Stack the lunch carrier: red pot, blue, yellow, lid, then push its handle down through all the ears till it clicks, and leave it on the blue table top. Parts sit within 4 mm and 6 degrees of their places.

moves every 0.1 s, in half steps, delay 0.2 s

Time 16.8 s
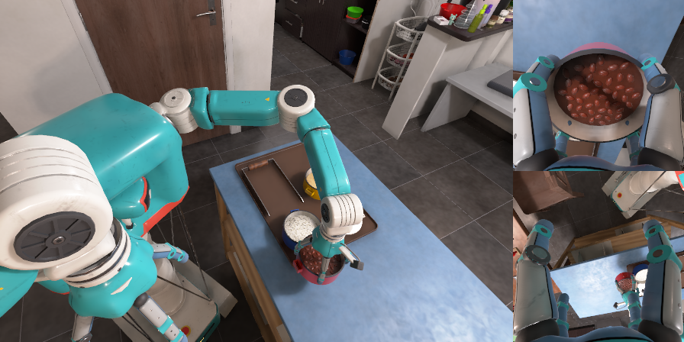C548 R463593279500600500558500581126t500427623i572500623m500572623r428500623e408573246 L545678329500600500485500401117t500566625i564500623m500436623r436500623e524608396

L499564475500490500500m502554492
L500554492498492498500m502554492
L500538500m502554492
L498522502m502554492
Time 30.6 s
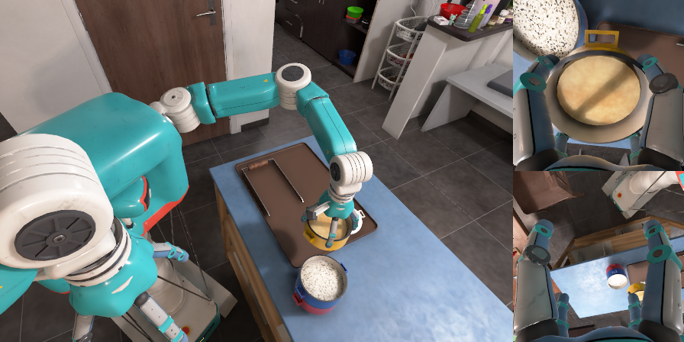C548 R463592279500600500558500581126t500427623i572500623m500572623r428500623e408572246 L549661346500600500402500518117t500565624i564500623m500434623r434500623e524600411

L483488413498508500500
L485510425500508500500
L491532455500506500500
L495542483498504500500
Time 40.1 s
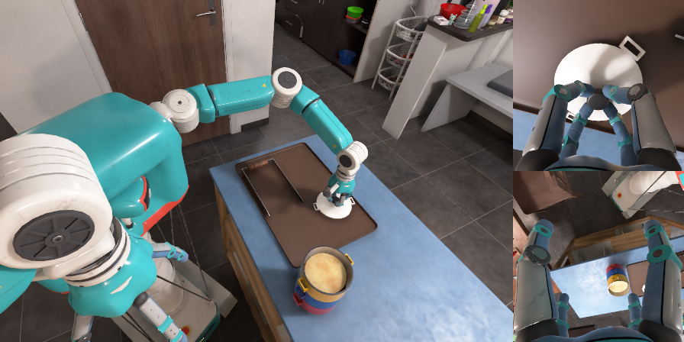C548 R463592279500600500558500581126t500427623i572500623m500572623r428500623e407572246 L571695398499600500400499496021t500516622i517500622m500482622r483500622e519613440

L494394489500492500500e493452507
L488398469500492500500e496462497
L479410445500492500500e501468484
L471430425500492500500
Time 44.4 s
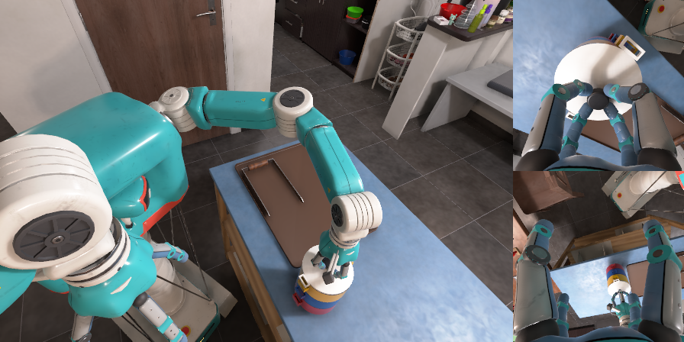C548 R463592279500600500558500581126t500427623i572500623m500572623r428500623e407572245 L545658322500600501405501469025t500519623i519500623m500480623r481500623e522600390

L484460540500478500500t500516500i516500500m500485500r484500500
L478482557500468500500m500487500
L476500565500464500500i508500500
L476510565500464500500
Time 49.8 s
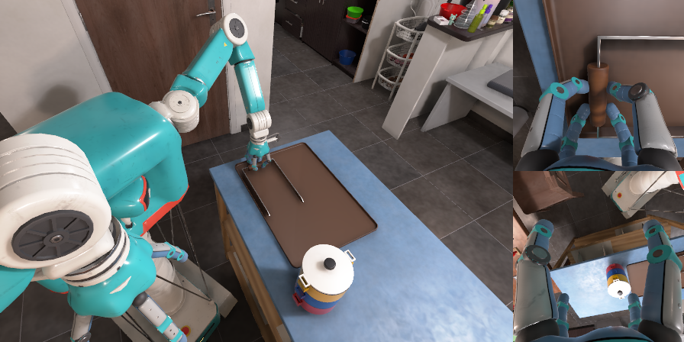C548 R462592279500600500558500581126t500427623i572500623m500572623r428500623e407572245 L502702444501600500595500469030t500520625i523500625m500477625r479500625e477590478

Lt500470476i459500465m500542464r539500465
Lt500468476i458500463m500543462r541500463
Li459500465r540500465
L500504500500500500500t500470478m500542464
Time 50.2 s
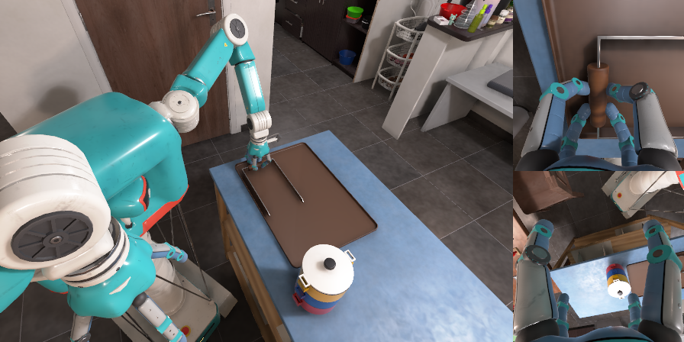C548 R462592279500600500558500581126t500427623i572500623m500572623r428500623e407572245 L502703444500600500595500469026t500519622i521500622m500479623r481500622e477591478

L500482498500506500500e482500507
L504456493502514500500e463492513
L504442482505524503500
L506442473511530504500
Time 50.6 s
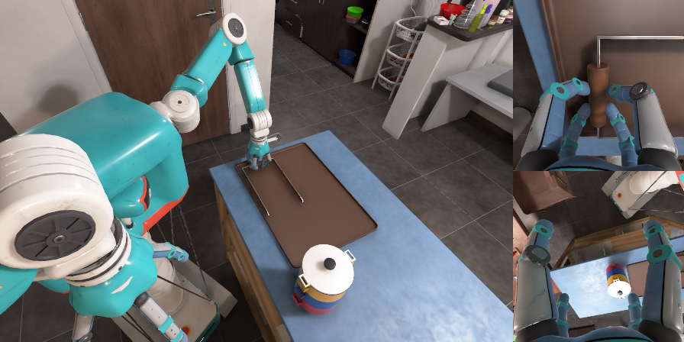C548 R463592279500600500558500581126t500427623i572500623m500572623r428500623e408572246 L502699443500600501593501464026t500519622i521500622m500479623r481500622e473590479

L511448466516532503500
L514452462516532503500
L512454460516532503500
L513458458516532501500
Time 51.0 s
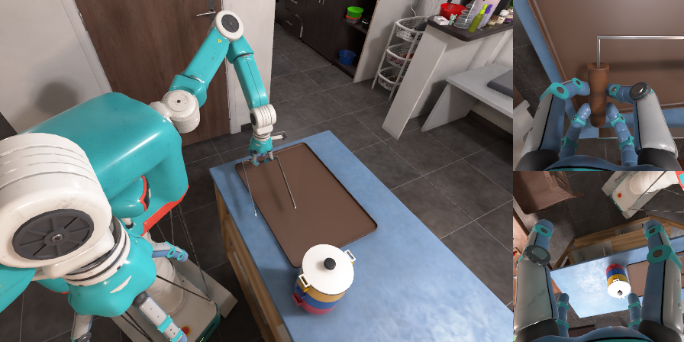C548 R463592279500600500558500581126t500427623i572500623m500572623r428500623e408572246 L505687436498599512582508443026t500519622i521500622m500479623r481500622e475590478

L513460456516532501500
L513462456514530501500
L511470466512524500500
L507478475508518500500e532514484
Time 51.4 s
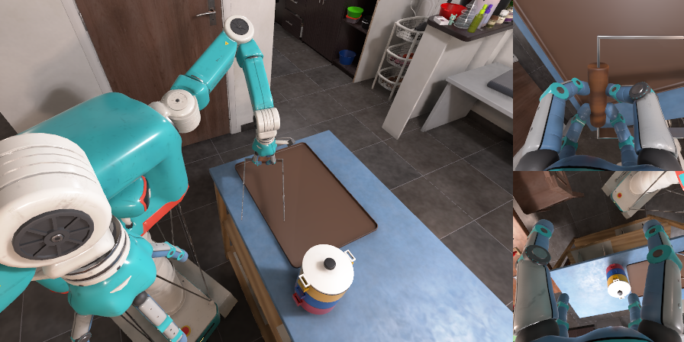C548 R463592279500600500558500581126t500427623i572500623m500572623r428500623e407572246 L508679427501597524566517427026t500519622i521500622m500479623r481500622e486592474

L506482479507516497500e525510489
L506480481507516497500e524504483
L505476475509518498500e530494472
L510468463513524497500e544476454
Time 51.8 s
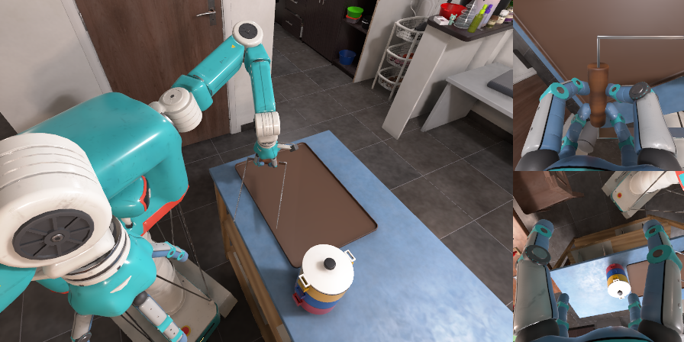C548 R463592279500600500558500581126t500427623i572500623m500572623r428500623e407572246 L510675422506595530556521420026t500519622i521500622m500479623r481500622e492594470

L513462456515530495500e550456437
L516454452518534493500e548442424
L516456454514534493500e534444425
L513462456514532493500e528456432
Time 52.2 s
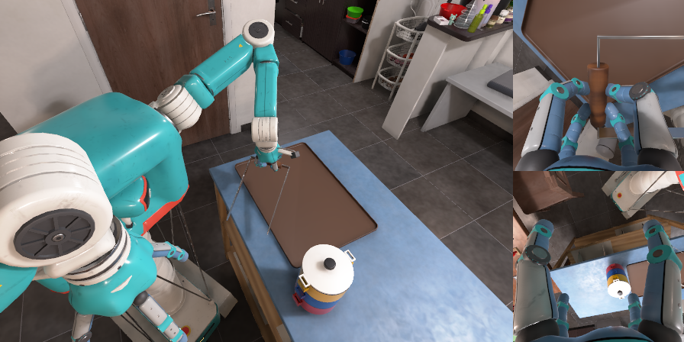C548 R463592279500600500558500581126t500427623i572500623m500572623r428500623e407572246 L513667413516591537539529413026t500519622i521500622m500479623r481500622e502586457

L513462456512532490500
L513462456512532490500
L514460454512532490500e517478448
L511460455510532490500e512482451
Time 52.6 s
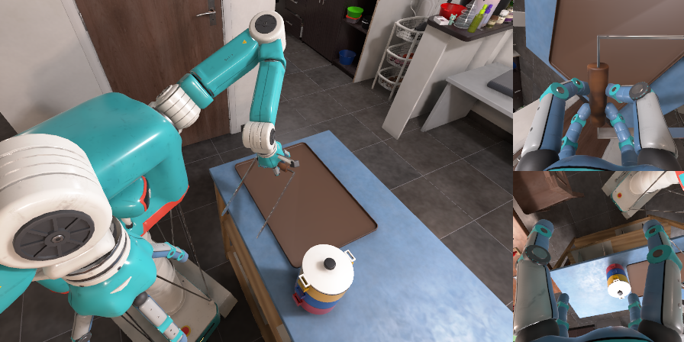C548 R463592279500600500558500581126t500427623i572500623m500572623r428500623e408572246 L517659403531586541519536409026t500519622i521500622m500479623r481500622e507577443

L511462457511532488500e509480455
L513462456509532488500e503476456
L513462456509532488500e500476461
L513460456509532486500
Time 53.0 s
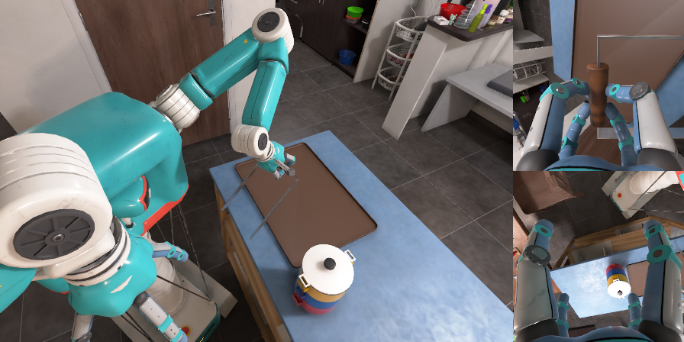C548 R463592279500600500558500581126t500427623i572500623m500572623r428500623e407572245 L520651393548579538500543410026t500519622i521500622m500479623r481500622e509572433

L513462458507532485500
L513462458507532485500
L513462458507532485500
L513460456505534485500e487476483
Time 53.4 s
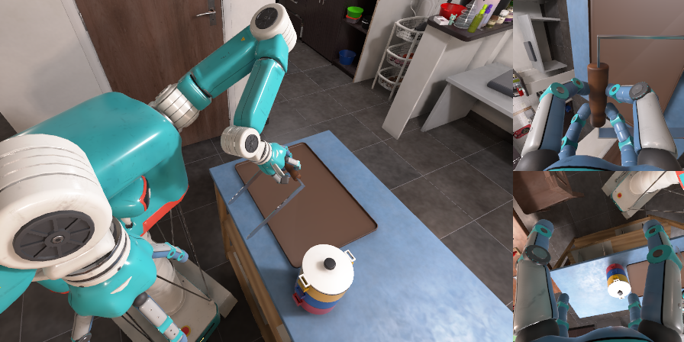C548 R463592279500600500558500581126t500427623i572500623m500572623r428500623e407572245 L524643383565571529483550415026t500519622i521500622m500479623r481500622e509568426

L513460456503532484500e477466485
L513460458503532484500e471460484
L513462458501532484500e469462490
L515462458499532484500e473468494
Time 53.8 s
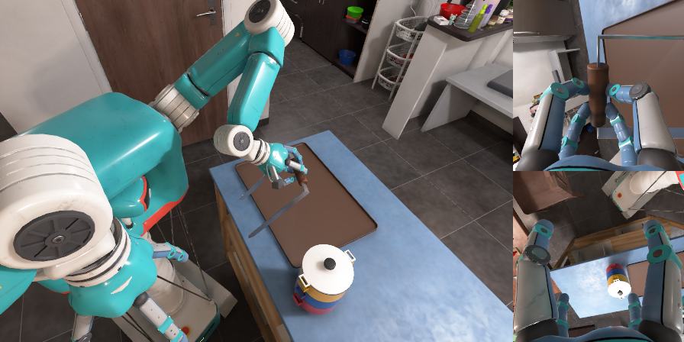C548 R463592279500600500558500581126t500427623i572500623m500572623r428500623e408572246 L528634372578561513469556423026t500519622i521500622m500479623r481500622e504561422

L514462460499532484500e483482505
L513460458499534484500e499502516
L513462458499532485500e515524528
L515462458497532485500e520532533
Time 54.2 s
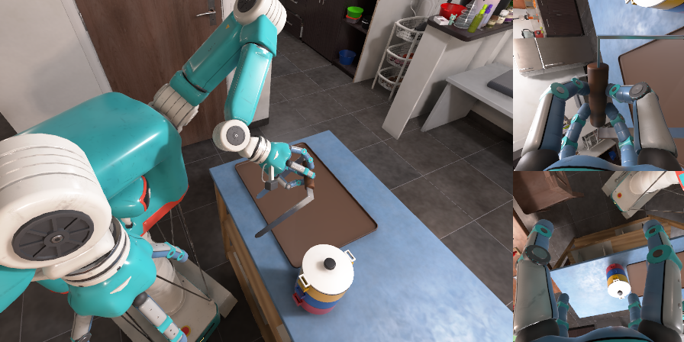C548 R463592279500600500558500581126t500427623i572500623m500572623r428500623e407572245 L532626362586551493458561433026t500519622i521500622m500479623r481500622e501557423

L515460458495532483500e512524531
L513460458495532483500t500471479i459499464e505516527
L513462458495532485500e502514529
L515462458493534486500e500514529
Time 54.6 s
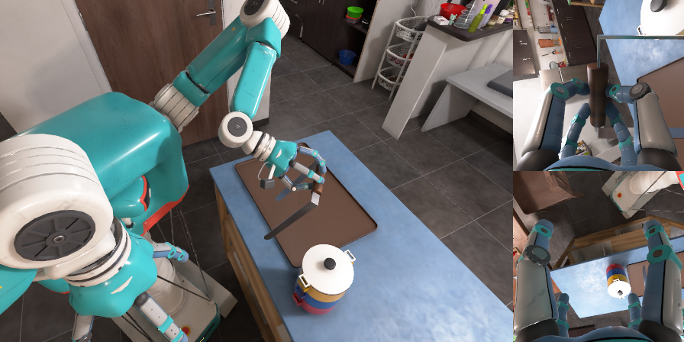C548 R463592279500600500558500581126t500427623i572500623m500572623r428500623e407572245 L535618352587540471451565442026t500519622i521500622m500479623r481500622e503562430

L515462458491534486500e506522530
L515460458491532486500e512532531
L515460458491532486500
L515460458490534488500
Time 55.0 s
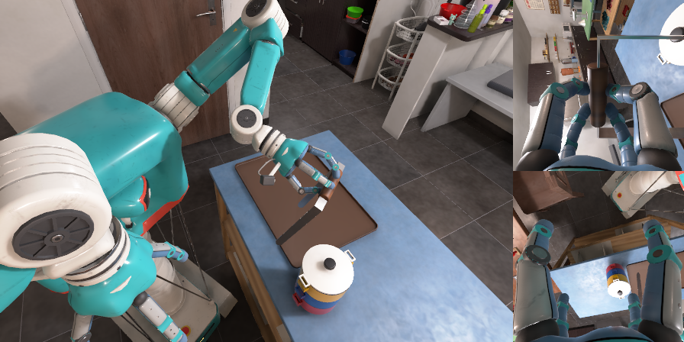C548 R463592279500600500558500581126t500427623i572500623m500572623r428500623e407572245 L539610342580529448445568452026t500519622i521500622m500479623r481500622e504567436

L513460458488534487500
L515462458488532489500e514530513
L515464458488530489500e521538508
L512466460488528491500e531556510
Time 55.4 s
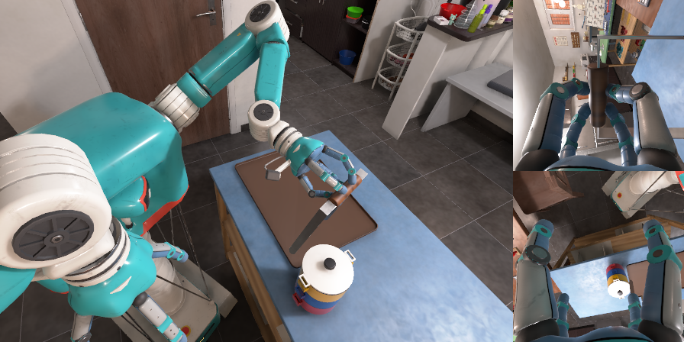C548 R463592279500600500558500581126t500427623i572500623m500572623r428500623e407572245 L542602332567517427440570461026t500519622i521500622m500479623r481500622e506572440

L510472463489528494500e536570505
L510488471491522494500e536580503
L509502475491516494500e534580495
L508508483493510496500e524562493
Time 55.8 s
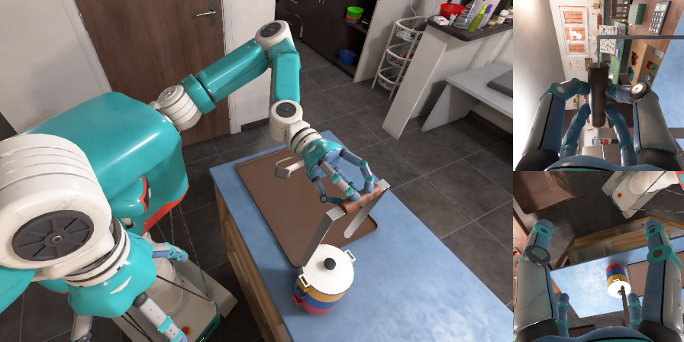C548 R463592279500600500558500581126t500427623i572500623m500572623r428500623e407572245 L545597323552508415437571468026t500519622i521500622m500479623r481500622e514587440

Le511530498
L498496502498502500500
L496496501
hold
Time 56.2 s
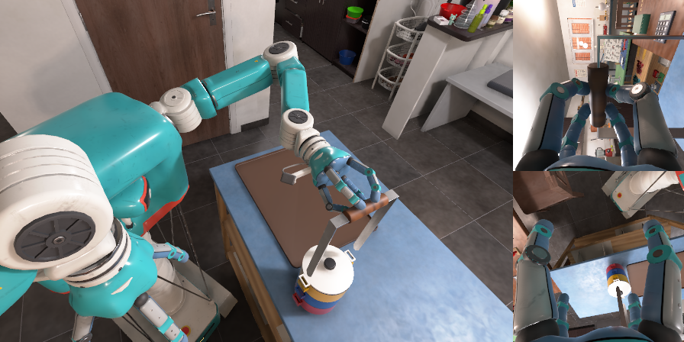C548 R463592279500600500558500581126t500427623i572500623m500572623r428500623e407572245 L546598321548504412437571469026t500519622i521500622m500479623r481500622e517595440

hold
hold
L495496503
hold
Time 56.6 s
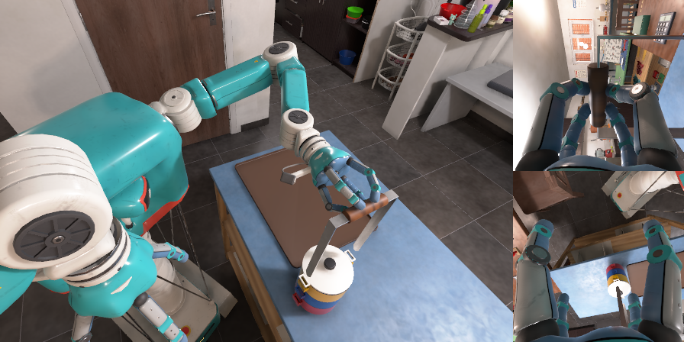C548 R463592279500600500558500581126t500427623i572500623m500572623r428500623e407572245 L546598321548504412436571469026t500519622i521500622m500479623r481500622e517595439

L498496502
hold
hold
E497498
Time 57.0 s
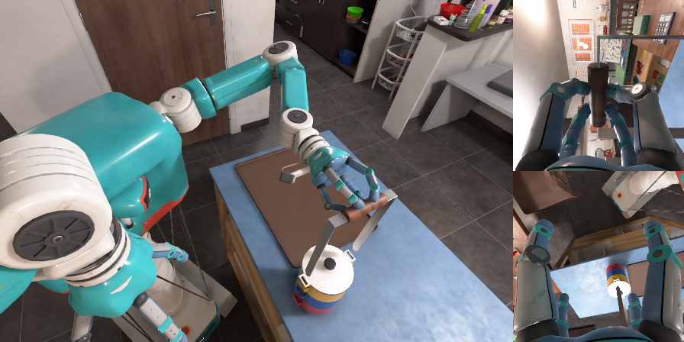C548 R463592279500600500558500581126t500427623i572500623m500572623r428500623e407572245 L546598321548504412436571469026t500519622i521500622m500479623r481500622e517595440

E490493
E486490
hold
hold
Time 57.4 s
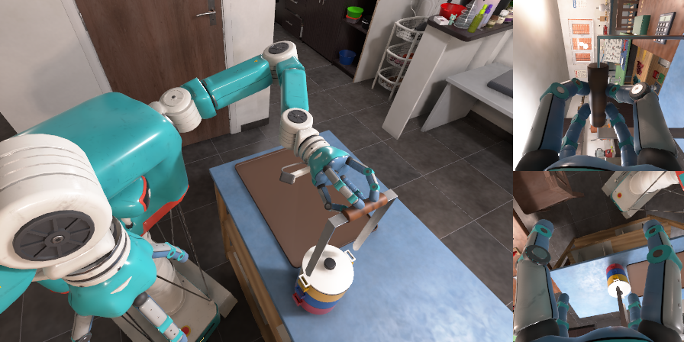C548 R463592279500600500558500581126t500427623i572500623m500572623r428500623e407572245 L546598321548504412436571469026t500519622i521500622m500479623r481500622e517595440

Lt500471480i459499464r540499464
hold
hold
hold
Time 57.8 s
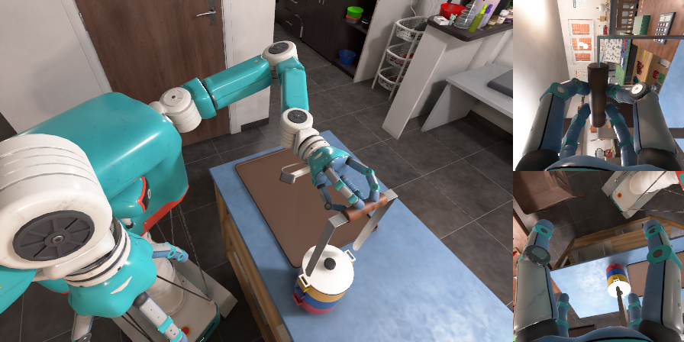C548 R463592279500600500558500581126t500427623i572500623m500572623r428500623e407572245 L546598321548504412436571469026t500519622i521500622m500479623r481500622e517595440

hold
L493510507496502497500e507542505
L490522515494502497500e512586512
L496526516494500497500e510588512
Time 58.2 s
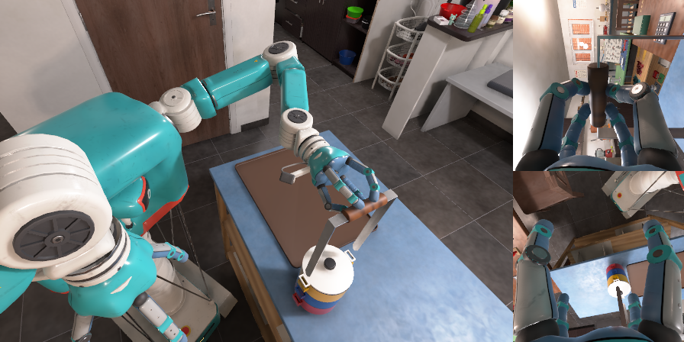C548 R463592279500600500558500581126t500427623i572500623m500572623r428500623e407572245 L545599321547503412437571468026t500519622i521500622m500479623r481500622e517598440

L499522508e505560505
L496522501e505548497
L496526499e503552494
L500526502e501554494
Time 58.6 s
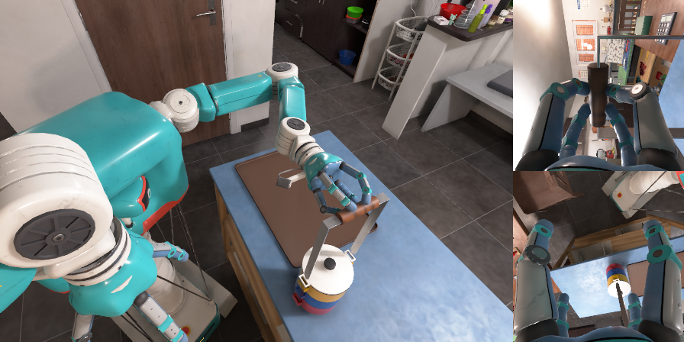C548 R463593279500600500558500581126t500427623i572500623m500572623r428500623e408572246 L544605323547500412438571467026t500519622i521500622m500479623r481500622e519613442

L500528502e499562494
L498534502e497568495
L500542500e493576493
L500544500e487582490
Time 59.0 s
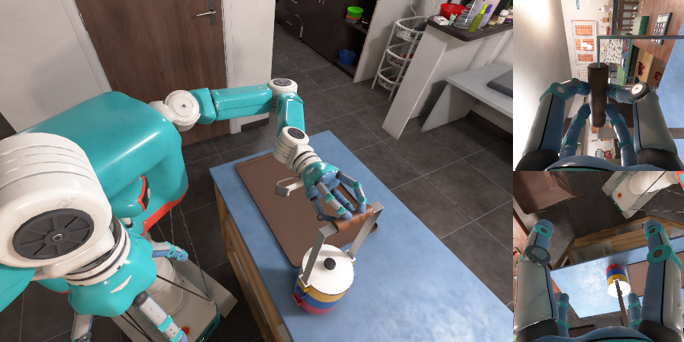C548 R463592279500600500558500581126t500427623i572500623m500572623r428500623e407572245 L544613323547501412438571467026t500519622i521500622m500479623r481500622e519626441

L498540502i459499463r540499464e483580491
L497526504e487552494
L498508502e494520497
Le498504498
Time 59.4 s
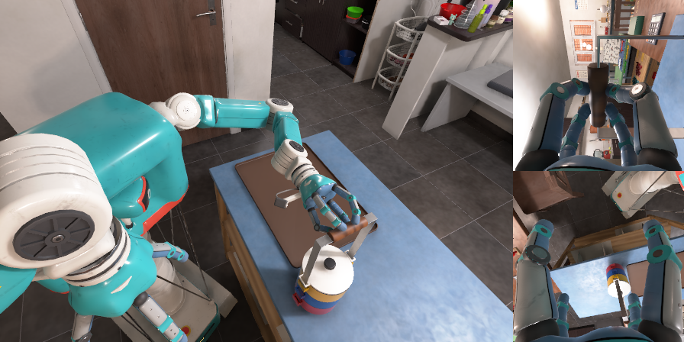C548 R463592279500600500558500581126t500427623i572500623m500572623r428500623e407572246 L545622323547501412437571468026t500519622i521500622m500479623r481500622e516642439

hold
L498498502
L498504500500498502500
L498512498
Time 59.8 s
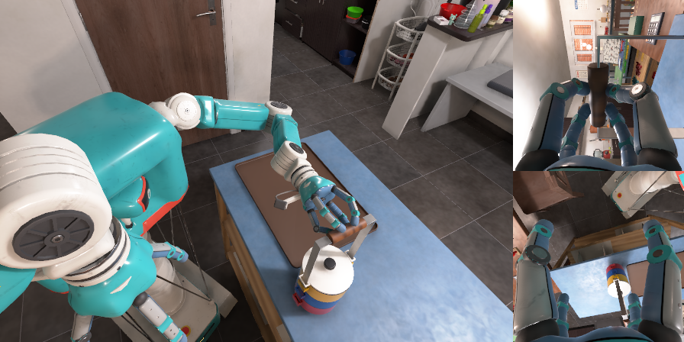C548 R463592279500600500558500581126t500427623i572500623m500572623r428500623e407572245 L544622323547501412438571467026t500519622i521500622m500479623r481500622e516642439

L498520500e490530497
L498524502e484542496
L498530502e479552493
L498538502e473558492
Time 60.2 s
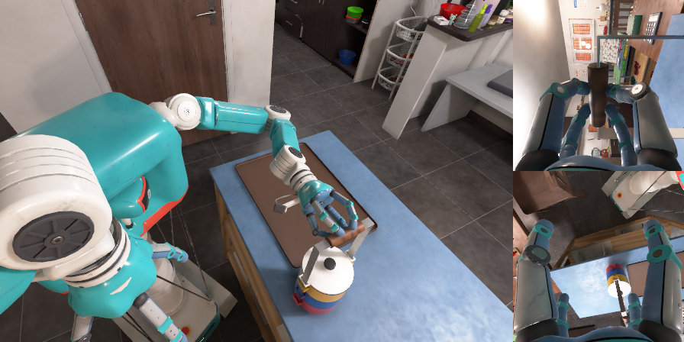C548 R463592279500600500558500581126t500427623i572500623m500572623r428500623e407572245 L544627323548501412437570467026t500519622i521500622m500479623r481500622e514648438

L498540500e471558491
L500536500e473548494
L500522502e482528497
hold
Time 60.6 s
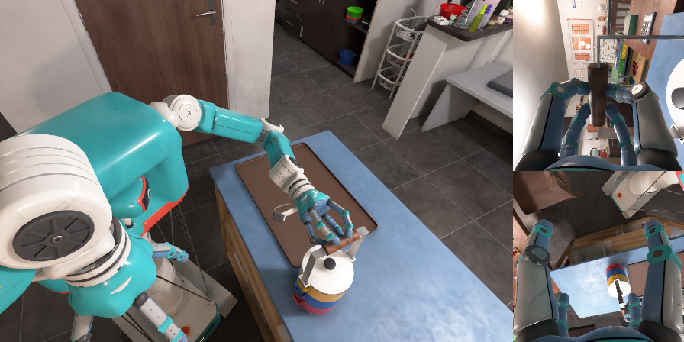C548 R463592279500600500558500581126t500427623i572500623m500572623r428500623e407572245 L544636322547501412437570467026t500519622i521500622m500479623r481500622e508660436

hold
hold
L498502500
L498510498500502502500e493514495
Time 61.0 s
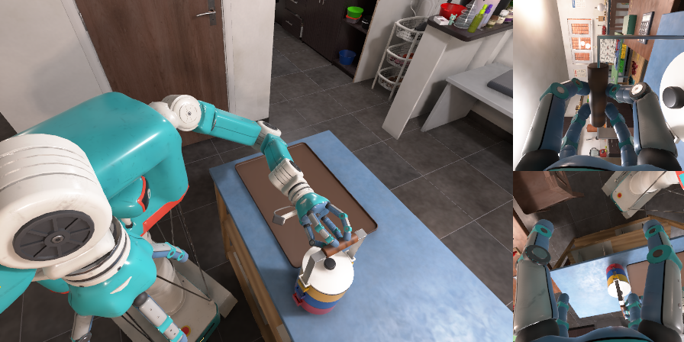C548 R463592279500600500558500581126t500427623i572500623m500572623r428500623e407572245 L544637323548501412437570467026t500519622i521500622m500479623r481500622e507661436

L498514498e489520494
L500514500e486520496
L500516502i459499463r540499464e484520496
L502524502t500472481i458499463r540499464e482522497
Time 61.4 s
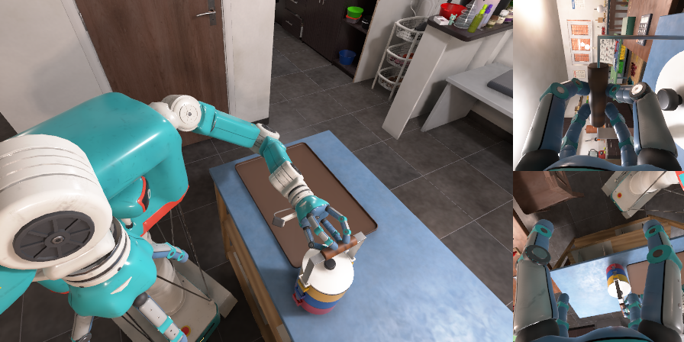C548 R463592279500600500558500581126t500427623i572500623m500572623r428500623e407572245 L544639322546501411437570467026t500519622i521500622m500479623r481500622e505664435

L502528500i459499463r540499464e482522497
L500512500i459499463r540499464e486518496
L498514502i459499463r540499464e486518496
L500518500i459499463r540499464e486518496
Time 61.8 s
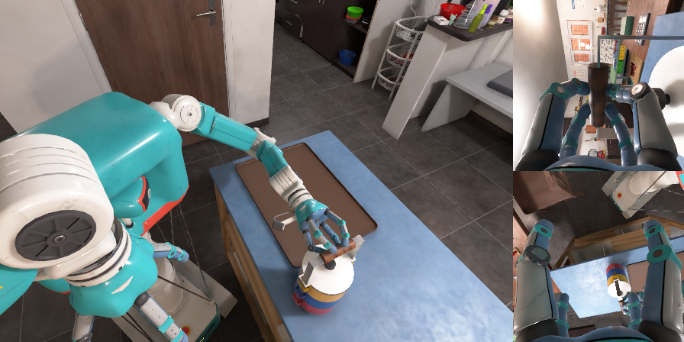C548 R463592279500600500558500581126t500427623i572500623m500572623r428500623e407572245 L544643322546501411437570468026t500519622i521500622m500479623r481500622e502668434

L502520500i459499463r540499464
L502518500i458499463r540499464
L502510500i458499463r540499464
L502504500i458499463r540499464e497506493
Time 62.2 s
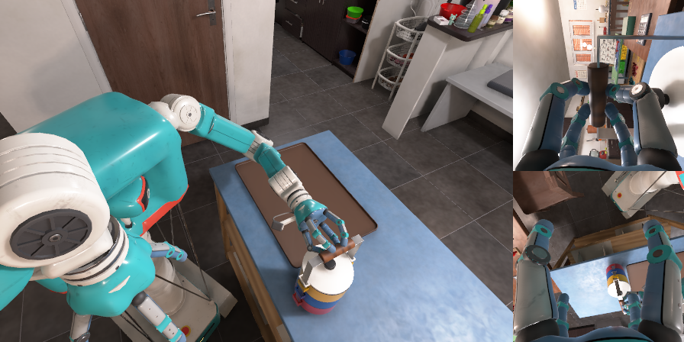C548 R462592279500600500558500581126t500427623i572500623m500572623r428500623e407572245 L544643322546500411437571467026t500519622i521500622m500479623r481500622e501670434

L500496500i458499463r540499464e495508491
L500490500i459499463r540499464e499504492
L500490500i459499463r540499464
Li459499463r540499464
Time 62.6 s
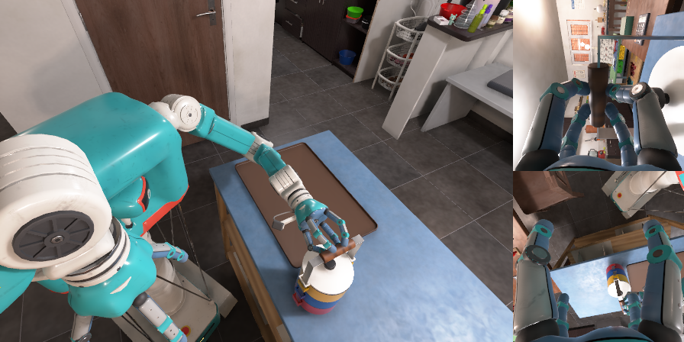C548 R463592279500600500558500581126t500427623i572500623m500572623r428500623e407572245 L544642322547502412436570468026t500519622i521500622m500479623r481500622e500671432

Li459499463r540499464
Li459499463r540499464
L498494502i459499463r540499464
L498488502i459499463r540498464
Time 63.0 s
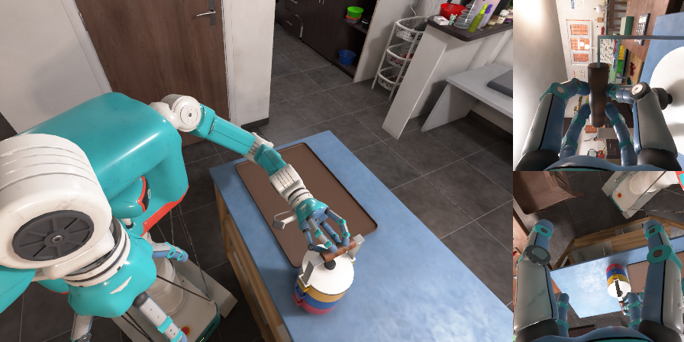C548 R463592279500600500558500581126t500427623i572500623m500572623r428500623e407572246 L545642322547502412436570468026t500519622i521500622m500479623r481500622e501671432

L498480502500500498500i459499463r540498464e499504492
L498476502i459499463r540498464e498506486
L498476502i459498463r540498464e502502488
L498482502i459498463r540498464
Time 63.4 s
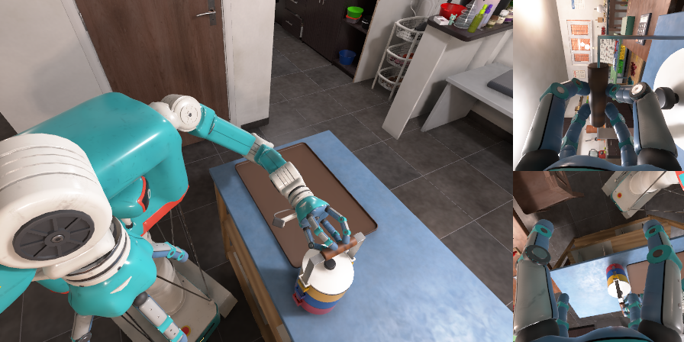C548 R463592279500600500558500581126t500427623i572500623m500572623r428500623e407572246 L544639322547502412437570468026t500519622i521500622m500479623r481500622e501671431

Li459498463r540498464
Li459498463r540498464
Li459498463r540498464
L498498500i459498463r540498464
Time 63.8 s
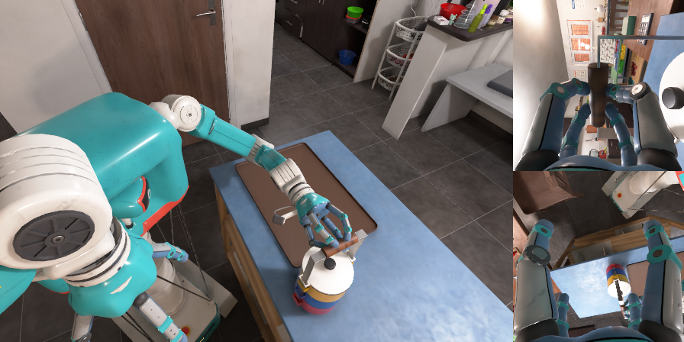C548 R463592279500600500558500581126t500427623i572500623m500572623r428500623e407572246 L544637322547502412437570468026t500519622i521500622m500479623r481500622e501671430

L500502500i459498463r540498464
L500508500i459498463r540498464
L498514500i459498463r540498464
L498516502i459498462r540498463
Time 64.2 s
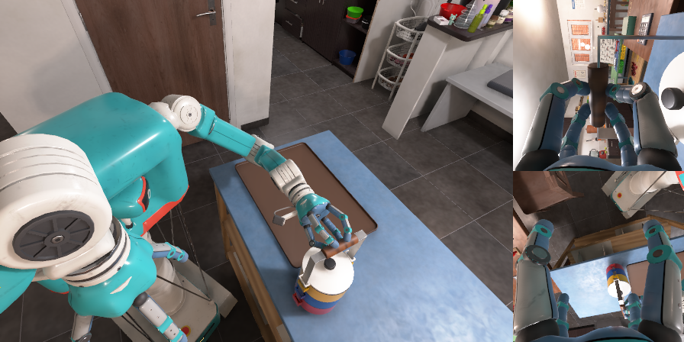C548 R463592279500600500558500581126t500427623i572500623m500572623r428500623e407572246 L544638322547502411437570468026t500519622i521500622m500479623r481500622e501671430

L500516502i459498462r540498463
L500516502i459498462r540498463e483516495
L498514502i459498462r540498463e481520493
L498512502i459498462r540498463e485516494
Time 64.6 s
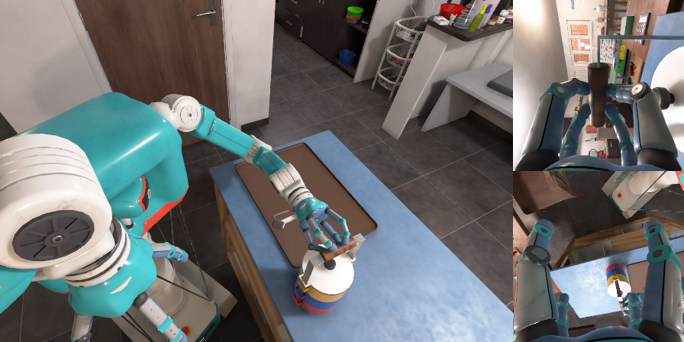C548 R463592279500600500558500581126t500427623i572500623m500572623r428500623e407572245 L544642322546502411437570468026t500519622i521500622m500479623r481500622e498674430

L500516500i458498462r540498463
L500522498i458498462r540498463
Li458498462r540498464
Li458498462r540498464
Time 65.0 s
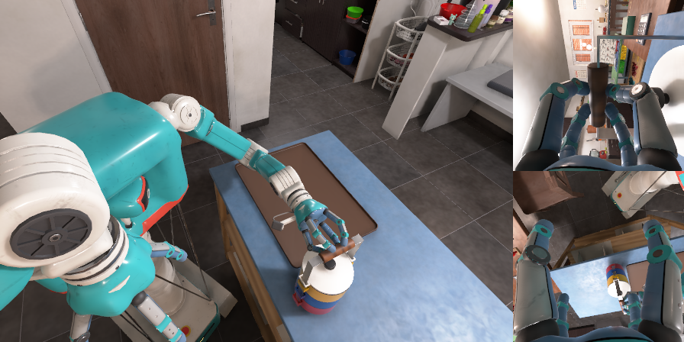C548 R462592279500600500558500581126t500427623i572500623m500572623r428500623e407572245 L544643322546499411438571467026t500519622i521500622m500479623r481500622e496676429

L502512500t500470478i459500465r540500465
L502504500
L502496498
L500490500
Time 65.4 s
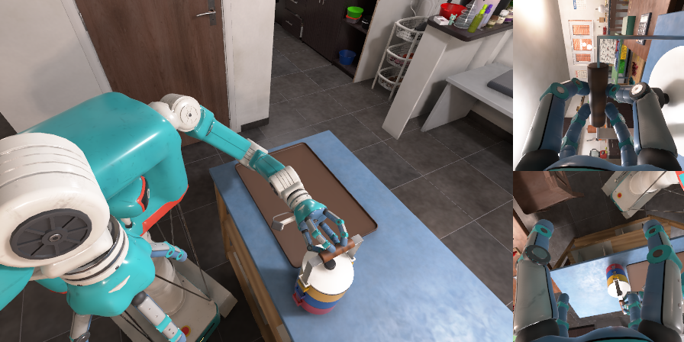C548 R463592279500600500558500581126t500427623i572500623m500572623r428500623e407572245 L544643322547501411437571468026t500519622i521500622m500479623r481500622e496676429

hold
hold
hold
hold
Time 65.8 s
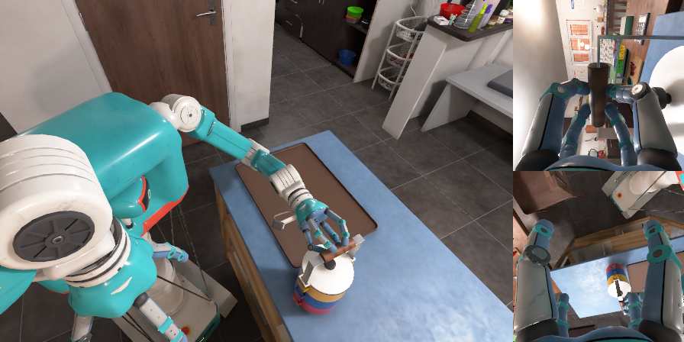C548 R463592279500600500558500581126t500427623i572500623m500572623r428500623e407572245 L544642322547502412437570468026t500519622i521500622m500479623r481500622e497675429

L500486500
L498478500498500500500
L498474502
L498476502
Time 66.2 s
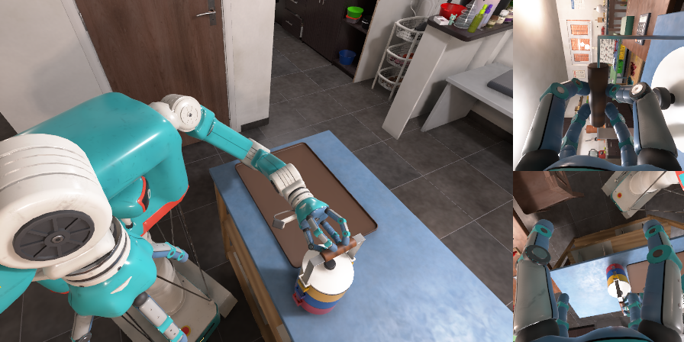C548 R463592279500600500558500581126t500427623i572500623m500572623r428500623e407572246 L544640322547501411437570468026t500519622i521500622m500479623r481500622e498675428

L498482500
L498492500
hold
hold
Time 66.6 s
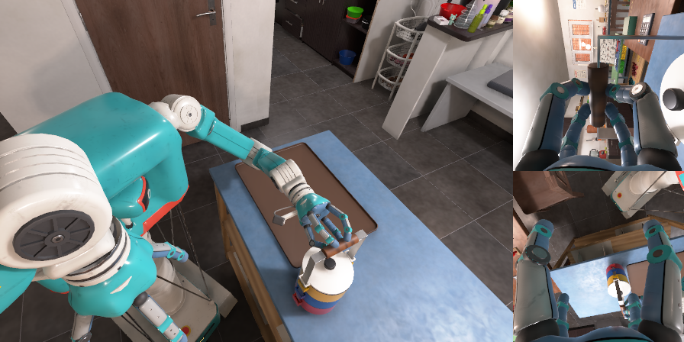C548 R463592279500600500558500581126t500427623i572500623m500572623r428500623e408572245 L544637322547501412437570467026t500519622i521500622m500479623r481500622e499673428

L500504502
L499510504
L497514504
L498514502
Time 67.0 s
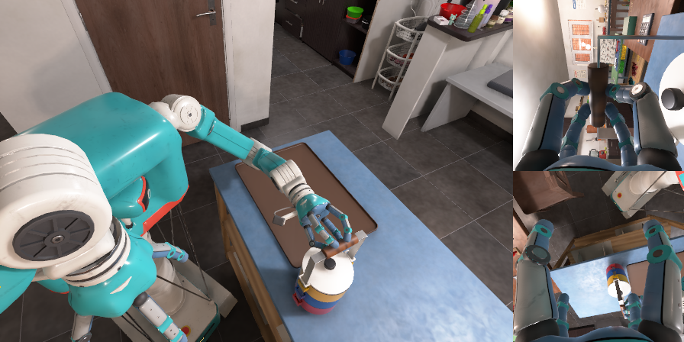C548 R463592279500600500558500581126t500427623i572500623m500572623r428500623e408572245 L544638322547501412437570468026t500519622i521500622m500479623r481500622e499674428

L498516500
L500518500
L500514502
L498512502
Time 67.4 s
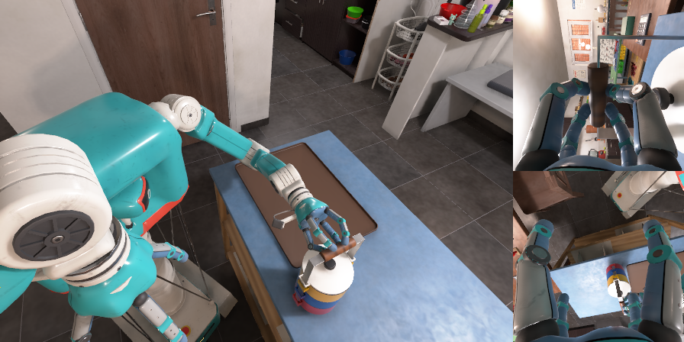C548 R463592279500600500558500581126t500427623i572500623m500572623r428500623e408572245 L544643322547501411437570468026t500519622i521500622m500479623r481500622e497676429

L500518500
L502526500
hold
L502524500
